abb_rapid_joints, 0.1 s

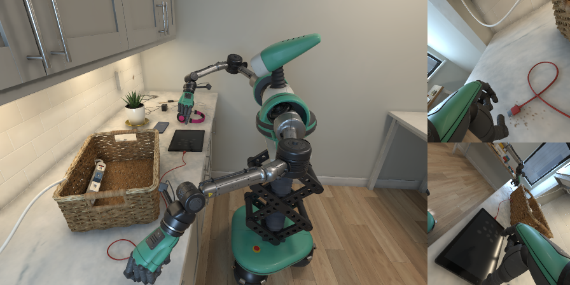R joints -51 137 64 100 138 -49 -57, 499 -47 1010, 15 6 -99, -6 100 5, 69, tips 15 -10 124, 15 104 124, 6 44 74, -10 40 66, -21 39 60. L joints 64 89 -56 60 79 -51 16, 450 770 939, 3 4 -100, -74 -67 -5, 15, tips 17 -26 106, 17 -69 108, 6 -44 74, -10 -40 66, -21 -39 60. Torso joints 218. Base. Camera 273 1122 1494, 6 -88 -47, -100 -8 1
T_ROB_R: MoveAbsJ [-51.5,137.5,63.7,100.0,137.7,-48.5,-57.3], vmax, fine, tool0;
T_ROB_R: g_MoveTo 69.2;
T_ROB_R: Set_thumb [15.1,-10.5,123.5];
T_ROB_R: Set_index [15.1,103.9,124.3];
T_ROB_R: Set_middle [6.2,43.6,74.4];
T_ROB_R: Set_ring [-9.8,39.7,66.1];
T_ROB_R: Set_little [-21.3,39.2,59.7];
T_ROB_L: MoveAbsJ [64.1,89.4,-55.6,59.5,79.3,-50.7,16.1], vmax, fine, tool0;
T_ROB_L: g_MoveTo 15.1;
T_ROB_L: Set_thumb [17.1,-25.9,106.2];
T_ROB_L: Set_index [17.2,-68.6,107.8];
T_ROB_L: Set_middle [6.1,-43.6,74.4];
T_ROB_L: Set_ring [-9.7,-39.7,66.2];
T_ROB_L: Set_little [-21.1,-39.1,59.5];
Set_torso [218.1];
Set_base [0.0,0.0,0.0];

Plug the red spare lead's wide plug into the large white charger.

T_ROB_R: g_MoveTo 68.8;
T_ROB_R: Set_thumb [15.1,-10.6,123.9];
T_ROB_R: Set_index [14.9,103.2,124.9];
T_ROB_R: Set_middle [6.2,43.6,74.5];
T_ROB_R: Set_ring [-9.8,39.7,65.9];
T_ROB_R: Set_little [-21.1,39.2,59.8];
T_ROB_L: MoveAbsJ [60.7,90.7,-58.3,62.6,80.5,-46.3,20.9], vmax, fine, tool0;
T_ROB_L: g_MoveTo 15.3;
T_ROB_L: Set_thumb [17.0,-25.8,107.0];
T_ROB_L: Set_index [17.3,-69.0,108.0];
T_ROB_L: Set_middle [6.1,-43.6,74.6];
T_ROB_L: Set_little [-20.9,-39.0,59.6];
